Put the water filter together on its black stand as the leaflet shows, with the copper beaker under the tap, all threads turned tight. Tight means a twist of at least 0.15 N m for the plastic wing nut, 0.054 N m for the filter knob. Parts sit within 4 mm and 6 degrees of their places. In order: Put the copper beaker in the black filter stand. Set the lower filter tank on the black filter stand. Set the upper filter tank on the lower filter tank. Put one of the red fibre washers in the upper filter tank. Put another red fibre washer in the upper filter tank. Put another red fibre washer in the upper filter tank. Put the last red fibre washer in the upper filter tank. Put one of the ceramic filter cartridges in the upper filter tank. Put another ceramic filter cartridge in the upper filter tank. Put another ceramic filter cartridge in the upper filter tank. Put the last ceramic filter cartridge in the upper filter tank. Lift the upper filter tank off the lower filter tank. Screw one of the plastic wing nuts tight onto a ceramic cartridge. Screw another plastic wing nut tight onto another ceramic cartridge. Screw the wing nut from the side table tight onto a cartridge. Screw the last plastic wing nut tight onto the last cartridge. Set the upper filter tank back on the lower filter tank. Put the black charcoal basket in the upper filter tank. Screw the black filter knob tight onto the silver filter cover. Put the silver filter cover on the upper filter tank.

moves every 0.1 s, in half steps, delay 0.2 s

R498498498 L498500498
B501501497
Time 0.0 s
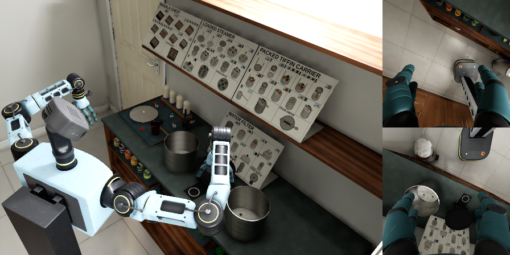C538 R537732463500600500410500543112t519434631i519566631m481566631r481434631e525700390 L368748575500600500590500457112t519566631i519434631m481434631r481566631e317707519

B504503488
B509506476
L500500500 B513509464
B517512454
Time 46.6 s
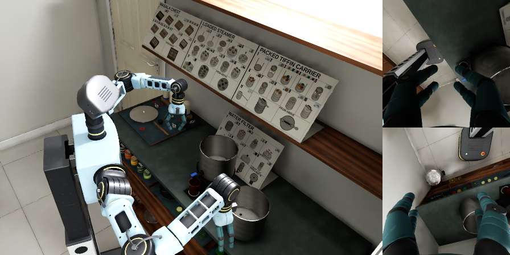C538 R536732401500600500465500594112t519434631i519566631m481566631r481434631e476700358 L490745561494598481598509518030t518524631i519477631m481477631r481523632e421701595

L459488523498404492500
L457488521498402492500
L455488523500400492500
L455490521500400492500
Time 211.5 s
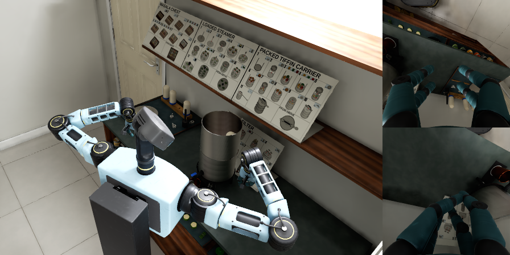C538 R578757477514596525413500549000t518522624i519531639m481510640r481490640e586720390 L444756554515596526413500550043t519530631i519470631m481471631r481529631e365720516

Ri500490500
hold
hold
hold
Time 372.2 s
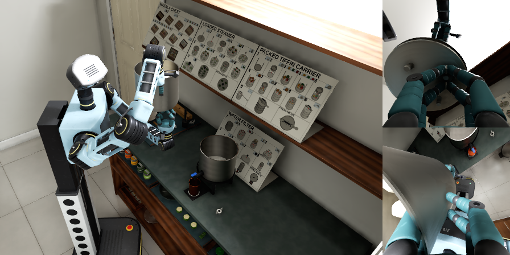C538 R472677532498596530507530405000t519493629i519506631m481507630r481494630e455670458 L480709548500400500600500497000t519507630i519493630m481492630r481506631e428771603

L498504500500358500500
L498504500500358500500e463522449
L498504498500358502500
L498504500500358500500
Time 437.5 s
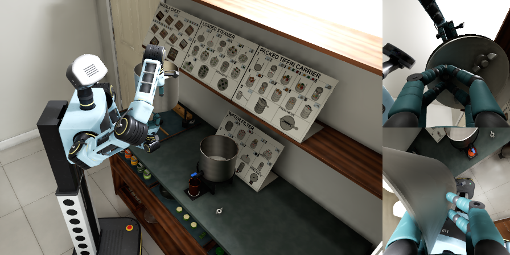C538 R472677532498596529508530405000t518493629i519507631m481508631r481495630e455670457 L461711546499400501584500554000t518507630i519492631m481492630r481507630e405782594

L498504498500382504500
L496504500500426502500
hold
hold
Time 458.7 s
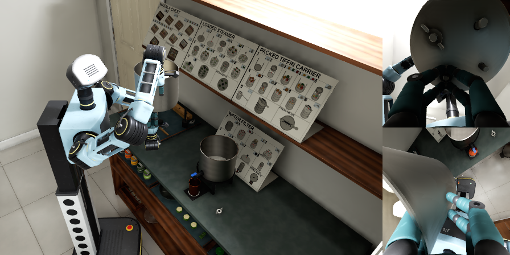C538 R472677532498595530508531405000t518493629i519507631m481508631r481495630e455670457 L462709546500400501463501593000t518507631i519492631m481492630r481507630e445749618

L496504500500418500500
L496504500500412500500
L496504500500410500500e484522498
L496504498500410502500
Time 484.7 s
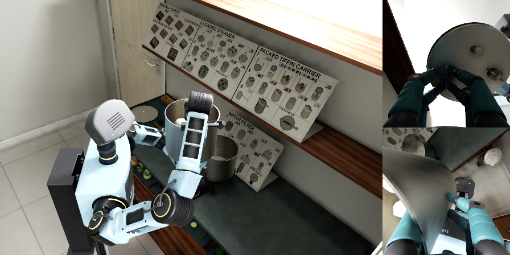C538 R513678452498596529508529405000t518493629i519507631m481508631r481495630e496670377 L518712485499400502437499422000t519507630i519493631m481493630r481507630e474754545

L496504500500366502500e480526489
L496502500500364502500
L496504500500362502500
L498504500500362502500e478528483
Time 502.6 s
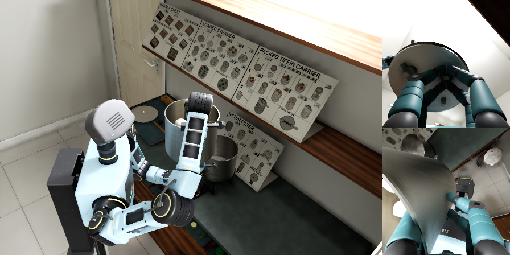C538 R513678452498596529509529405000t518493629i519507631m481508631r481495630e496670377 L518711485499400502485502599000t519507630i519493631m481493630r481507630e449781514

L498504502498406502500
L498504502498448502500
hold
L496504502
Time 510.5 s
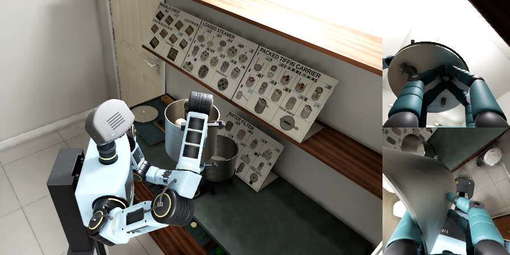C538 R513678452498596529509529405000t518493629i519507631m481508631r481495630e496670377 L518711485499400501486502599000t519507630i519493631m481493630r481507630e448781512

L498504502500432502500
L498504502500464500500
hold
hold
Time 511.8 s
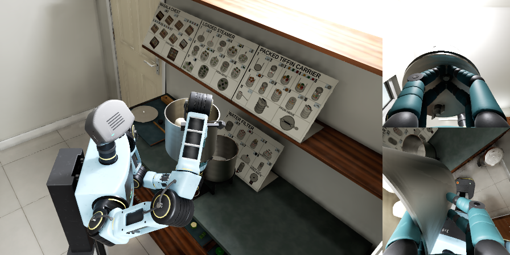C538 R513677451498595530509530405000t518493629i519507631m481508631r481495630e496670376 L518709485500400501441501581000t519507630i519493631m481493630r481507630e446782505

L496498500502636498500
L496498498502636498500e534480567
L496498500502636498500
L496498500502636498500
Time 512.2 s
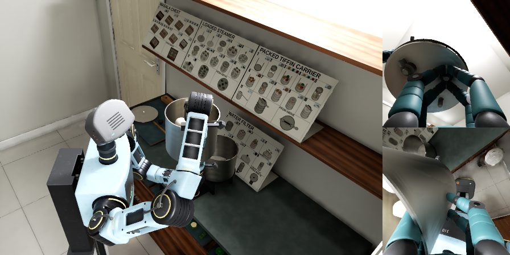C538 R513677452498595530508530405000t518493629i519507631m481508631r481495630e496670376 L518709485500400502516501599000t519507630i519493631m481493630r481507630e450780517

L496498500500636498500
L496498500500636498500e537468551
L496498498500636498500
L496498498502636496500
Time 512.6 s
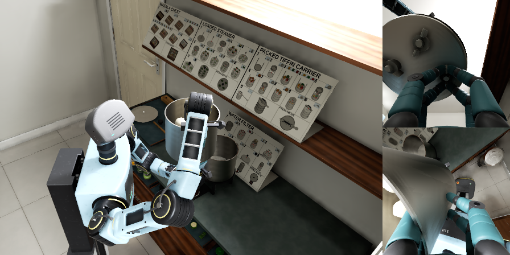C538 R513677452498595530508530405000t518493629i519507631m481508631r481495630e496670376 L518709486500400501582501558000t519507630i519493631m481493630r481507630e455776527

L496498498502636496500
L496498498502636498500
L496498498502636498500e531464533
L496498500500636498500
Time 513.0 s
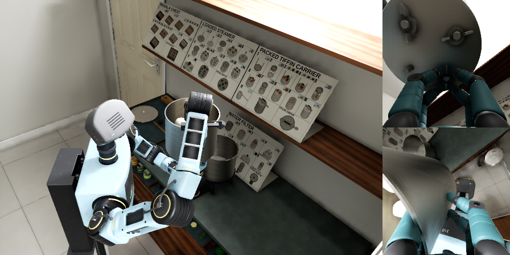C538 R513677452498595530508530405000t518493629i519507631m481508631r481495630e496670376 L518709486499400501598499482000t519507630i519493631m481493630r481507630e461771535

L496498500500630498500
L496498498500592498500
hold
L496498498500516498500
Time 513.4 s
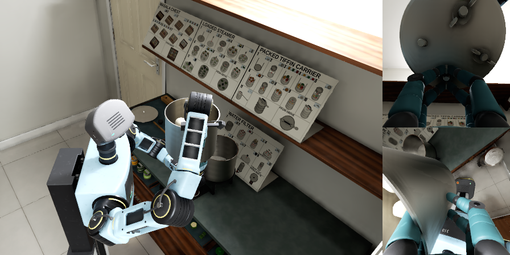C538 R513677452498595530508530405000t518493629i519507631m481508631r481495630e496670376 L518709486500400501556499417000t519507630i519493631m481493630r481507630e465765540

L496498498500504500500
hold
hold
L496506498
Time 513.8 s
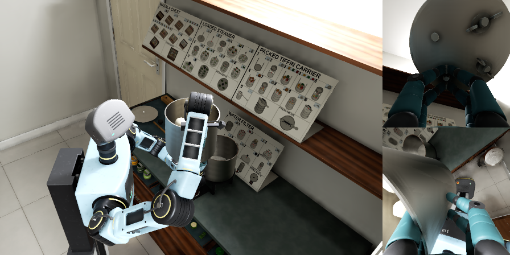C538 R513677452498595530508530405000t518493629i519507631m481508631r481495630e496670376 L518709486499400501537498407000t519507630i519493631m481493630r481507630e467764541

L496512498500496500500
L496514498500472500500
L496510500500444500500e492512490
L496506500500424500500e488516488
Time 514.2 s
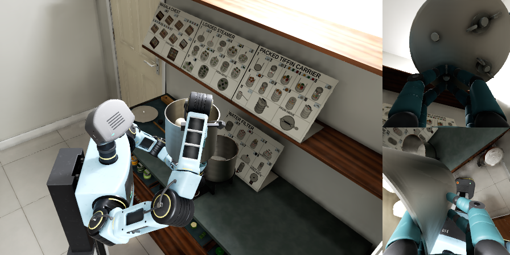C538 R513678452498596529508530405000t518493629i519507631m481508631r481495630e496670376 L518710485500400501538498407000t519507630i519493631m481493630r481507630e466764541

L496502500500414502500
L496502500500412502500
L496502500500412502500
L496504500500412502500e485518482
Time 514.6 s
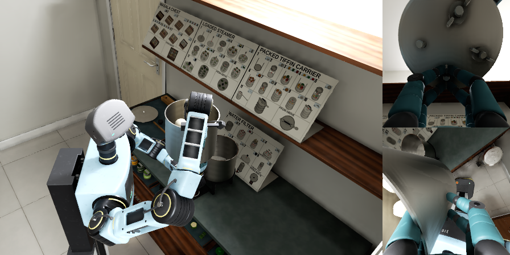C538 R513678452498596529508529405000t518493629i519507631m481508631r481495630e496670377 L518711485499400501572499431000t519507630i519493631m481493630r481507630e465766539

L496504500500412502500
L498504500500412500500
L498502500500412500500
L496502500500412500500
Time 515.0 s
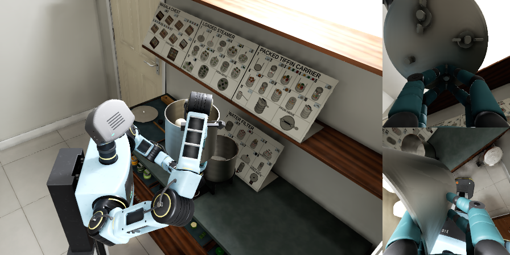C538 R513678452498596529509529405000t518493629i519507631m481508631r481495630e496670377 L518711485500400502597499474000t519507630i519493631m481493630r481507630e462770536

L496502498500412502500
L496504498500412502500e481518473
L496504500500412502500
L498504500500410502500
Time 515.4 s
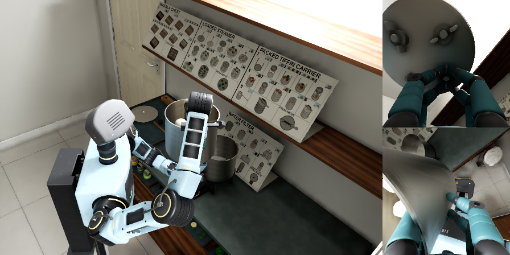C538 R513678452498596529509529405000t518493629i519507631m481508631r481495630e496670377 L518711485499400502597499524000t519507630i519493631m481493630r481507630e458773531

L498502500500414502500i500523487r500477486
R496492498508500500500 L496498498500506500500
hold
Lt500490495i500525486m500520488
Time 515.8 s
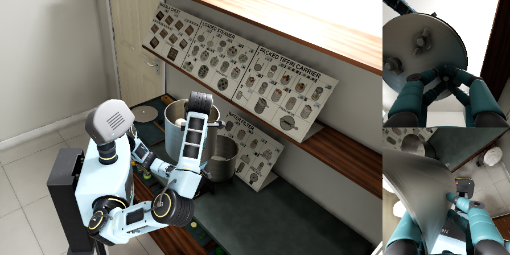C538 R513678452498596529509529405000t518493629i519507631m481508631r481495630e496670377 L518711485499400502575500567000t519506630i519491631m481494630r481508631e455776526

R496490498 Lt500487494i500521488m500522487r500479487
hold
R496490496510500500500 Li500519489r500480488
Lt500491496i500513493m500516492r500486493
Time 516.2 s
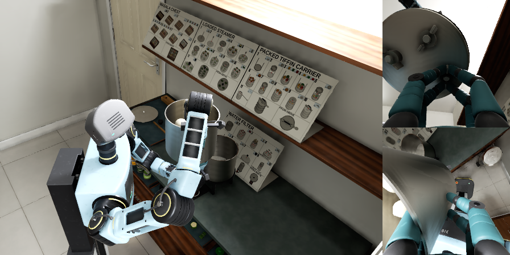C538 R513678452498596528508528404000t518493629i519507631m481508631r481495630e496670377 L518711485499400502586500551000t518509631i519495630m481492630r481506630e456776527

Lt500498499i500503498m500504498r500497498
Lt500502500i500498500m500498500r500502500
Lt500503500i500496500m500497500r500504500
Lt500506500i500492500m500494500r500507500
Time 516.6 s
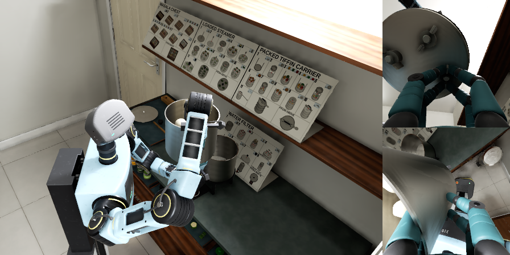C538 R513678452498596529508529405000t518493629i519507631m481508631r481495630e496670377 L518711485499400502586500551000t518510631i519494631m481491631r481507630e456776527

Lt500510500i500488500m500489500r500511501
Lt500508500m500492500r500509501
Lt500504500
hold
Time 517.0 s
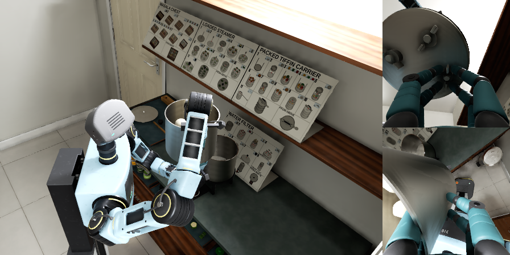C538 R513678452498596529509529405000t518493629i519507631m481508631r481495630e496670377 L518711485499400502586500551017t518518631i519485631m481483631r481515630e456776528

hold
Lr500501500
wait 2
L496510500
L496522500
L496540500
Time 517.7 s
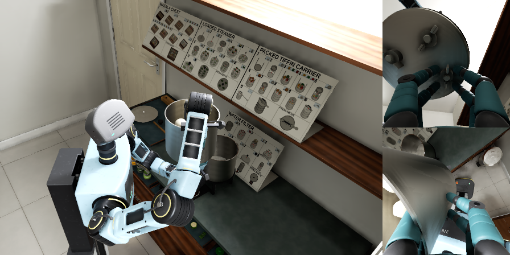C538 R513678452498596529509529405000t518493629i519507631m481508631r481495630e496670377 L518711485499400502586500551023t518520631i519480631m481480631r481519631e456776528

L496550498
L496550498e500500498
L496540498
L496524498
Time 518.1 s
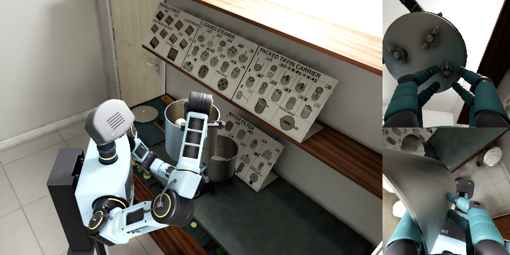C538 R513678452498596529509529405000t518493629i519507631m481508631r481495630e496670377 L518716485499400501586500551023t518520631i519480631m481480631r481519631e455776527

L496510500
hold
hold
hold
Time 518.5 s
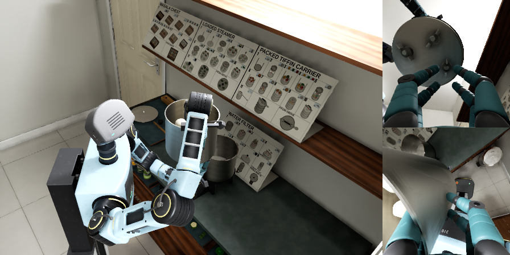C538 R513678452498596529509529405000t518493629i519507631m481508631r481495630e496670377 L518722485499400502586500551023t518520631i519480631m481480631r481519631e455776527

B496504494
B490511485
B483519473
B476526462
B470534452
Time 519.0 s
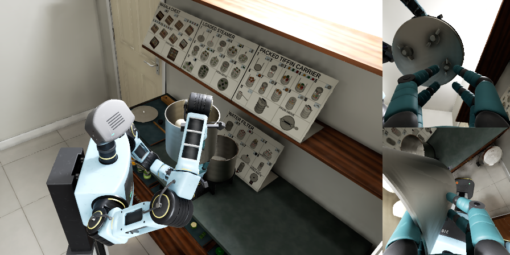C538 R512678451498596529507529405000t518493629i519507631m481508631r481495630e493670377 L518722485500400501587500549023t518520631i519480631m481480631r481519631e454776528

B464541443
B460546436
B457550430
B456553427
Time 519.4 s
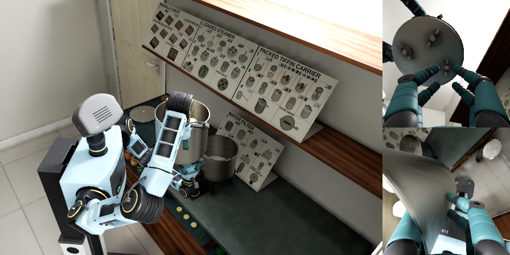C538 R498678452503596529495529404000t518493629i519507631m481508631r481495630e471670381 L509722484499400502593500538023t518520631i519480631m481480631r481519631e452776536

R498492502508500500500 B455555424
B454555424
R498490504508500500500 B455553426
B457551429
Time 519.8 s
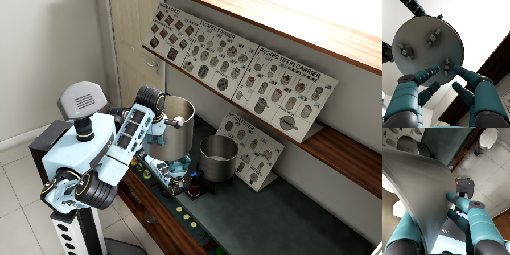C538 R479678457509596528475529408000t518493629i519507631m481508631r481495630e437670393 L496722486500400502598500518023t518520631i519480631m481480631r481519631e451776548

B460547434
B463542441
B468536449
B474529458
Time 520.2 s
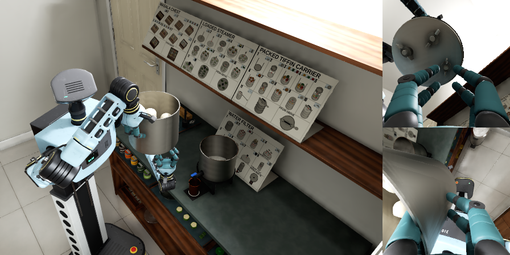C538 R461678466513596525456528415000t518493629i519507631m481508631r481495630e407670411 L484722492500400502600500497023t518520631i519480631m481480631r481519631e453776560

B481522469
B488513481
B495506492
B499501498
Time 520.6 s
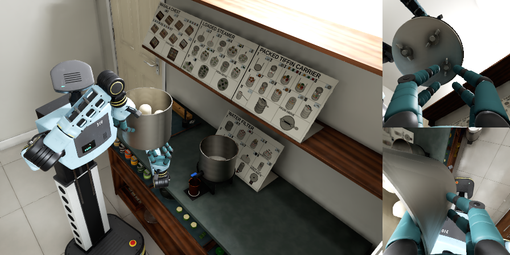C538 R451678474516596523446528421000t518493629i519507631m481508631r481495630e391670425 L477722496500400502599500485023t518520631i519480631m481480631r481519631e455776567

R494492494508500494500 B499500499
B498501498
B498503496
B497504495
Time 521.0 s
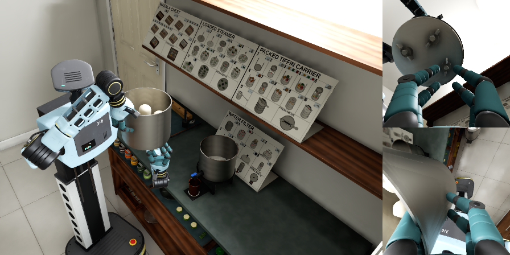C538 R451678473516596523444529422000t518493629i519507631m481508631r481495630e389670427 L477722495501400501599500483023t518520631i519480631m481480631r481519631e455776568

B496504494
B495504494
B495505493
B495506492
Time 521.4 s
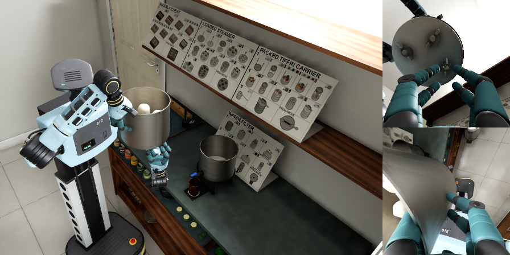C538 R449678475517596523444529422000t518493629i519507631m481508631r481495630e388670429 L476722496500400502598500482023t518520631i519480631m481480631r481519631e455776569

B495506491
B494506490
B493507490
B493508490
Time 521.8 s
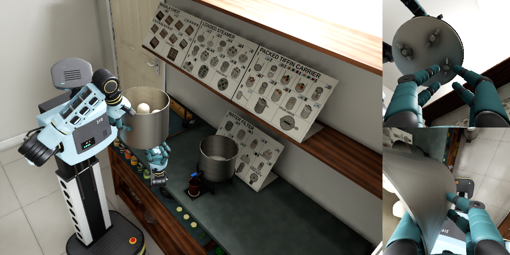C538 R448678475517596523442529424000t518493629i519507631m481508631r481495630e385670432 L475722497501400502598500480023t518520631i519480631m481480631r481519631e456776570

B493508489
B492508488
B492508488
B492508488
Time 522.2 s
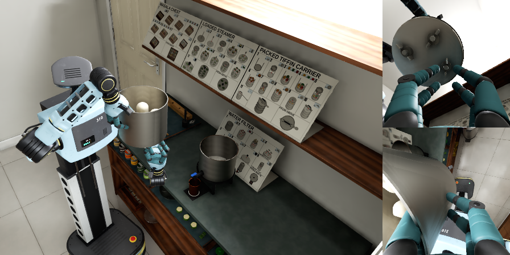C538 R446678478518596522440529426000t518493629i519507631m481508631r481495630e382670435 L473722498501400502597500477023t518520631i519480631m481480631r481519631e457776572

B493508488
B492508488
B492508488
B492508488
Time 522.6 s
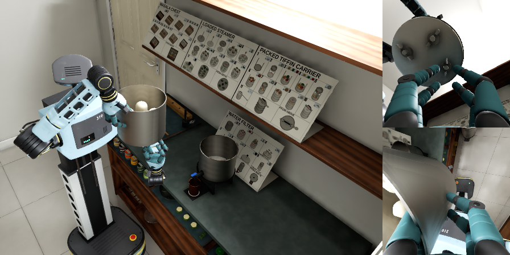C538 R443678480519596522437529428000t518493629i519507631m481508631r481495630e378670440 L471722499501400502596500473023t518520631i519480631m481480631r481519631e457776574

B493508489
B493508489
B493507489
B493507490
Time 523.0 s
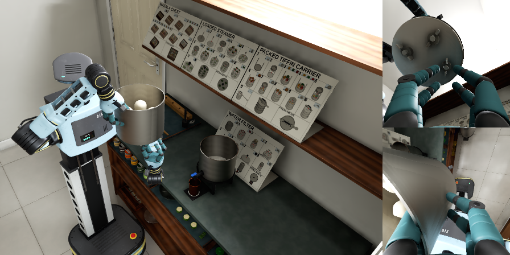C538 R441678482520596521435529430000t518493629i519507631m481508631r481495630e374670445 L470722501501400502595500470023t518520631i519480631m481480631r481519631e458776576

B494506491
B495506491
B495506492
B495505493
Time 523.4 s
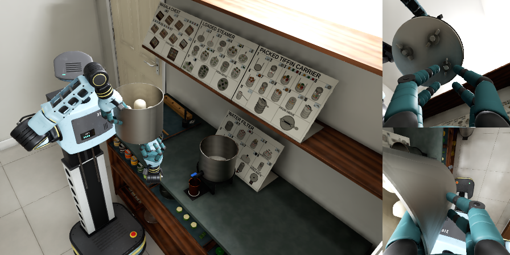C538 R439678484520596520433529432000t518493629i519507631m481508631r481495630e371670449 L468722502501400502594500467023t518520631i519480631m481480631r481519631e459776578

B496504494
B497504494
B497503495
B497502496
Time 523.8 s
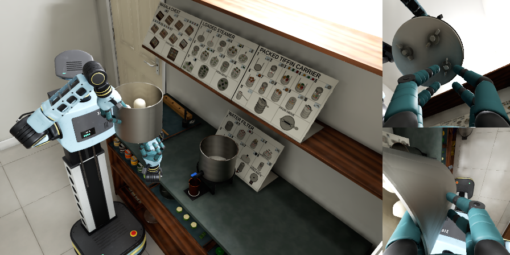C538 R438678486521596520431529433000t518493629i519507631m481508631r481495630e369670452 L468722503501400502594500465023t518520631i519480631m481480631r481519631e460776578

B498501498
hold
hold
hold
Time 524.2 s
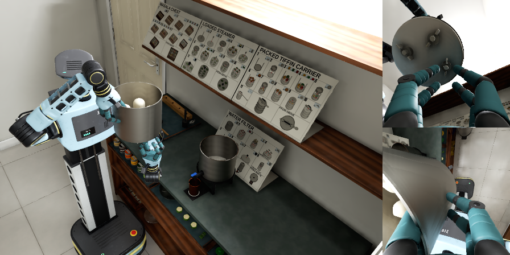C538 R437678487521596520430529434000t518493629i519507631m481508631r481495630e368670453 L467722503501400502593500464023t518520631i519480631m481480631r481519631e460776579

hold
hold
hold
hold
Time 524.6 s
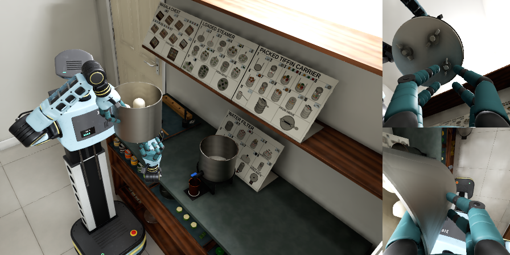C538 R437678487521596520430529434000t518493629i519507631m481508631r481495630e368670453 L467722503501400502593500464023t518520631i519480631m481480631r481519631e460776579

hold
hold
hold
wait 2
Rr500538465
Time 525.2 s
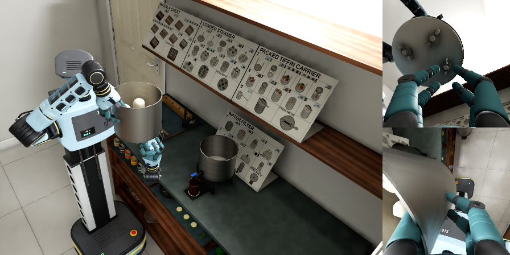C538 R437678487521596520430529434000t518493629i519507631m481508631r481495630e368670453 L467722503501400502593500464023t518520631i519480631m481480631r481519631e460776579

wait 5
L506502514498492500500
L519508531494480502500
L538522559492462502500
L556538586492444502500
L565554608496430500500
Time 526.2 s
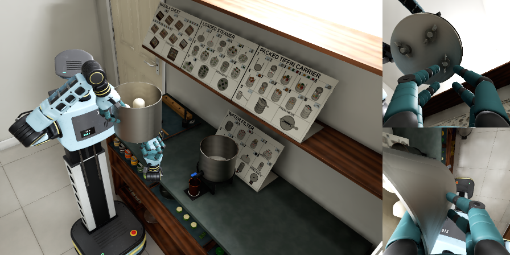C538 R437678487521596520430529434000t518493629i519507631m481508631r481495630e368670453 L469723506501400503595500470023t518520631i519480631m481480631r481519631e460776580

L565566622504422496500e491492592
L556580632518418489500
L548590637535416481500
L538598641555418472500
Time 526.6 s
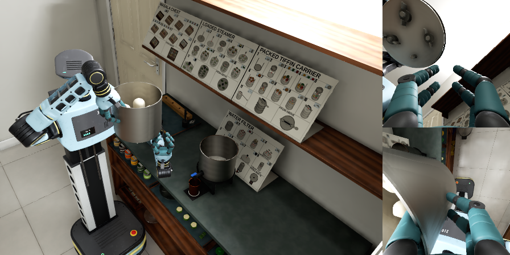C538 R437678487521596520430529434000t518493629i519507631m481508631r481495630e368670453 L480732523498400503600499510023t518520631i519480631m481480631r481519631e458776592

L530602643575422464500
L526604641593430459500
L524604637607440457500e500348648
L528602631615452455500e499336622
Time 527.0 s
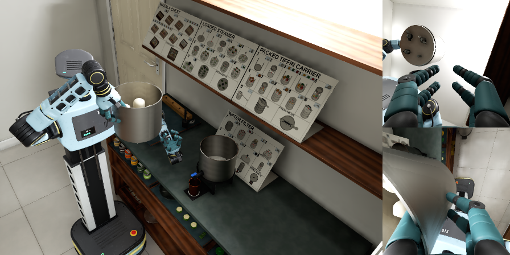C538 R437678487521596520430529434000t518493629i519507631m481508631r481495630e368670453 L487749546489407465583472549023t518520631i519480631m481480631r481519631e456767618

L532600625621462455500e469358595
L543596623623472457500e420416566
L552590628621476461500e391470541
L562580636615480465500e401500519
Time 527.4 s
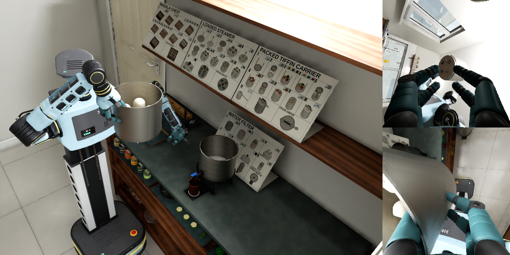C538 R437678487521596520430529434000t518493629i519507631m481508631r481495630e368670453 L492768567487454412556424532023t518520631i519480631m481480631r481519631e454741641

L566572640607480471500e434506508
L572560644601482475500e466498505
L574552648597484479500e488496504
L574540652593486481500e504492502
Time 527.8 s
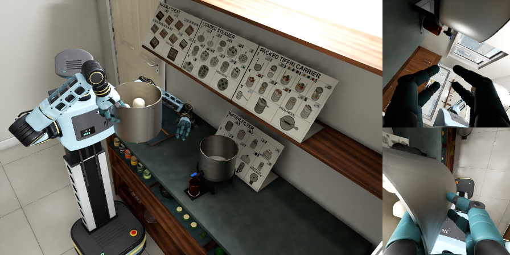C538 R437678487521596520430529434000t518493629i519507631m481508631r481495630e368670453 L503783588495519402538410480023t518520631i519480631m481480631r481519631e438737646

L570530654586486484500e512500498
L564520658582484488500e516508494
L555514660578482492500e522514493
L545508663574480496500e526522489
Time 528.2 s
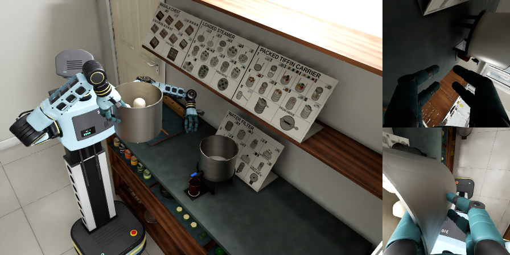C538 R437678487521596520430529434000t518493629i519507631m481508631r481495630e368670453 L515791614507566425533428439023t518520631i519480631m481480631r481519631e437737646

L533506665572478502500e530524487
L515504667568476510500e532524485
L497506666564472516500e534522483
L478514653555472522500e532512487
